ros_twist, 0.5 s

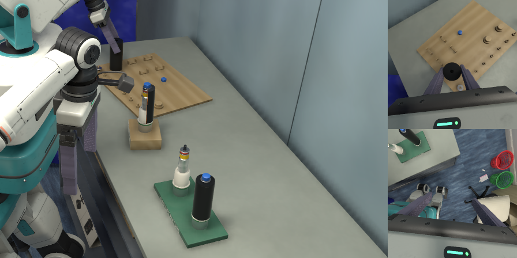R 300 -279 1152, 0 0 -100, 0 -100 0, 128. L 131 800 871, 45 5 -89, 10 -99 0, 50. Base. Camera 557 -1138 1864, -4 83 -56, 99 12 10

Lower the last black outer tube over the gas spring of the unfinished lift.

right_twist: {linear: {x: 0.000, y: 0.000, z: 0.000}, angular: {x: 0.00, y: 0.00, z: 0.00}}
right_gripper: {position: 0.128}
left_twist: {linear: {x: 0.111, y: -0.148, z: 0.125}, angular: {x: 0.00, y: 0.00, z: -0.08}}
left_gripper: {position: 0.040}
cmd_vel: {linear: {x: 0.000, y: 0.000}, angular: {z: 0.000}}
